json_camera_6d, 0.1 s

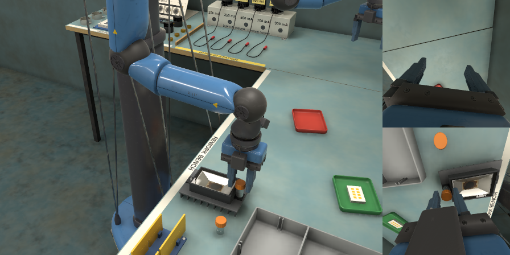R 121 136 931, 0 82 57, -91 -24 35, 34. L 620 -302 1327, 5 82 56, 65 40 -65, 94. Base. Camera 712, 0 -82 -57
{"right": {"position": [0.121, 0.136, 0.931], "rotation": [-0.423, 0.515, -0.745, -0.906, -0.244, 0.346], "gripper": 0.034}, "left": {"position": [0.620, -0.302, 1.327], "rotation": [0.761, -0.398, 0.512, 0.647, 0.404, -0.647], "gripper": 0.094}, "base": [0.000, 0.000, 0.000]}

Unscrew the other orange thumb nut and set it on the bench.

{"right": {"position": [0.120, 0.136, 0.931], "rotation": [-0.786, 0.353, -0.507, -0.618, -0.447, 0.647], "gripper": 0.034}, "left": {"position": [0.620, -0.302, 1.327], "rotation": [0.761, -0.398, 0.512, 0.647, 0.404, -0.647], "gripper": 0.094}, "base": [0.000, 0.000, 0.000]}
